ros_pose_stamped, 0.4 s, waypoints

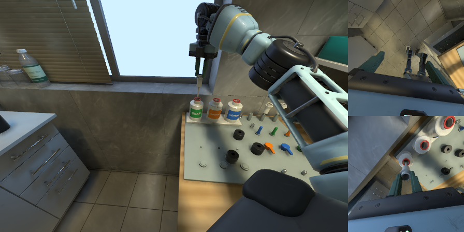R 622 -460 276, 0 0 -100, -93 -37 0, 23. L 362 236 351, 0 0 -100, 0 -100 0, 110. Base. Head -33 36. Camera 209 -47 456, 68 -44 -59, -54 -84 0
right_pose: {position: {x: 0.6219, y: -0.4603, z: 0.2760}, orientation: {x: 0.828, y: -0.560, z: 0.000, w: 0.002}}
right_gripper: {position: 0.0225}
left_pose: {position: {x: 0.3625, y: 0.2357, z: 0.3505}, orientation: {x: 1.000, y: 0.001, z: 0.000, w: 0.000}}
left_gripper: {position: 0.1100}
base: {forward: 0.0000, left: 0.0000, turn_left: 0.000}
head: {pan: -0.574, tilt: 0.637}

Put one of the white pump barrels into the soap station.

right_pose: {position: {x: 0.6214, y: -0.4606, z: 0.2122}, orientation: {x: 0.828, y: -0.560, z: 0.000, w: -0.002}}
right_gripper: {position: 0.0179}
base: {forward: -0.0003, left: 0.0000, turn_left: 0.000}
